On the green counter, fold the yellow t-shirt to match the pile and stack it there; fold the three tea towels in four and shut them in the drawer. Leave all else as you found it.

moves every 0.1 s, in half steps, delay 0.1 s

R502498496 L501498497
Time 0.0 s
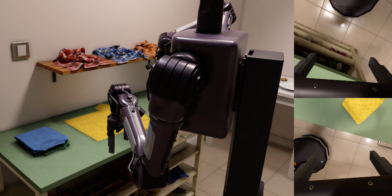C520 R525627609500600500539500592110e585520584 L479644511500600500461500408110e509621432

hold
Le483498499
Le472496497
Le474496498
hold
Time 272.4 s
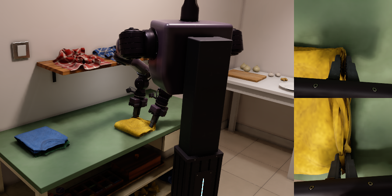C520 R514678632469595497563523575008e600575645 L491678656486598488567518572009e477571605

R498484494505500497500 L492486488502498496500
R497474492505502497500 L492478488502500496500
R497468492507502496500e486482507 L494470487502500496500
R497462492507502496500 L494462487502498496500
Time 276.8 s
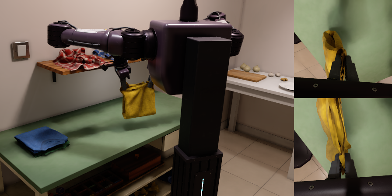C520 R507620635472595516467475591007e593533649 L476620623511595530462476590008e416544552

L504498499
R503498498 L506498501
hold
hold
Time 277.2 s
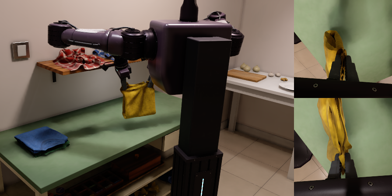C520 R508620635472595516467475591007e593532649 L476620623511595530463476590008e416544552

hold
hold
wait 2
B499504504
B496512511
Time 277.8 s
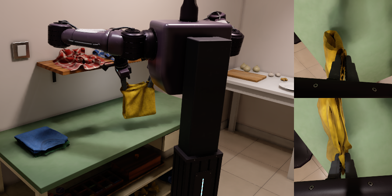C520 R508620635472595516467475591007e593532649 L476620623511595530463476590008e416544552

B492522521
B489532530
B486540539
B483547545
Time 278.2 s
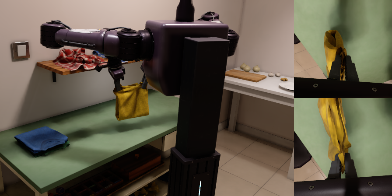C520 R496620628471595513462476589007e580532645 L465620613508595530457476587008e408544538

B481552549
B480554552
B479555554
B479555554
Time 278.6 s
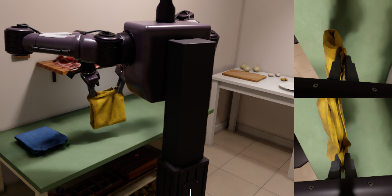C520 R465620602469595509449475583007e546532633 L436620583504595531445476580008e392544502

B480553551
B482549547
B484543542
B487536535
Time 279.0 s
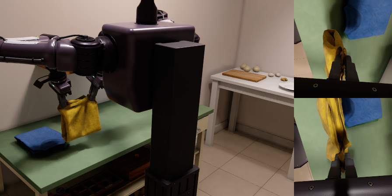C520 R437620570468595505437475573007e513532614 L412620548500595532433476570008e382544460

B490527526
B494518517
B497508508
hold
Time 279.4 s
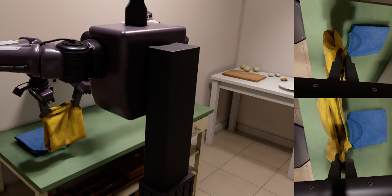C520 R425620552468595502431475568007e498533602 L402620527497595532427476564008e379544438

hold
hold
hold
hold
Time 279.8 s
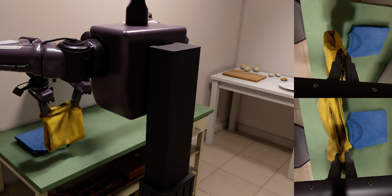C520 R426620553468595501431476568007e497533602 L403620528496595531427476564008e379544438

hold
hold
hold
hold
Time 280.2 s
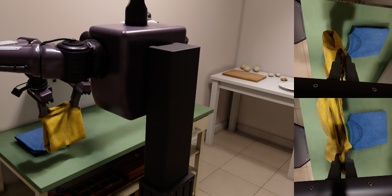C520 R425620552468595502431475568007e496532601 L402620527497595532427476564008e379544437

hold
hold
hold
hold
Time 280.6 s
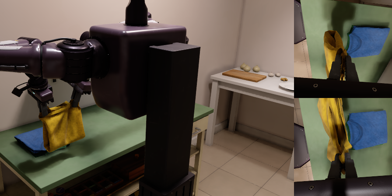C520 R425620552468595502431475568007e496532601 L402620527497595531427476564008e379544437

hold
hold
hold
hold
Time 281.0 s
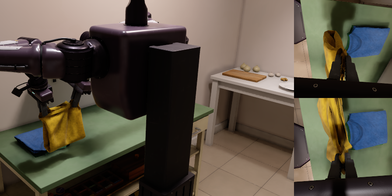C520 R425620552468595502431475568007e496532601 L402620527497595531427476564008e379544437

hold
hold
hold
hold
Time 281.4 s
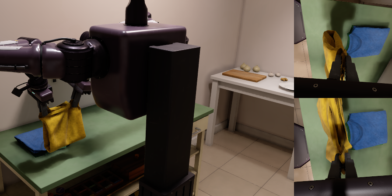C520 R425620552468595502431475568007e496532601 L402620527497595531427476564008e379544437

hold
hold
hold
R498498504505500504500 L498498504505498504500
R491498511509500506500 L491498511509498506500
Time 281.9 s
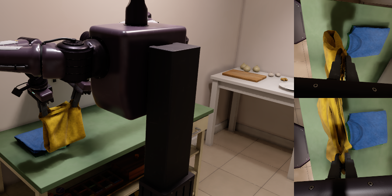C520 R425620552468595502431475568007e496532601 L402620527497595531427476564008e379544437

R483498518511502505500 L483498518510498508500
R476496525511502505500 L474496526510498508500
R467496534512502507500 L467496534510500508500
R463498539512502507500 L463496539510500508500
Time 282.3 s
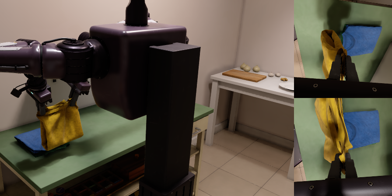C520 R421619556464593509433468566007e494532600 L398620531491592538428468561008e379545436

R460498541512500507500 L460496541510498508500
R458496542510500508500e487498492 L458496542512498507500
R458496542510502508500e487496492 L456496543513498508500
R458496542512502507500 L457494540511498509500
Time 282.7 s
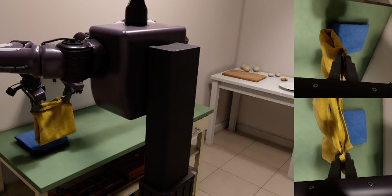C520 R412619565460590517435459564007e492532599 L389619540487589544429460559008e379546438

R461498540512502507500 L460496538510498508500
R465496538510502508500 L464496536510498508500
R467496534510502508500 L467496534510500508500e497500514
R469498533512500507500 L469496533512500507500
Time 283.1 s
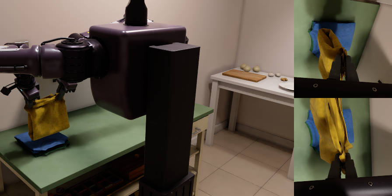C520 R402619574456586524438451562007e489532597 L379619549481584550431452555008e378548441

R470500531512500507500 L469498533512498507500
R469500530511502505500 L469502530512498507500
R468500531509502506500e482502488 L468502531512500507500
R469502533510502508500 L468502531509500506500
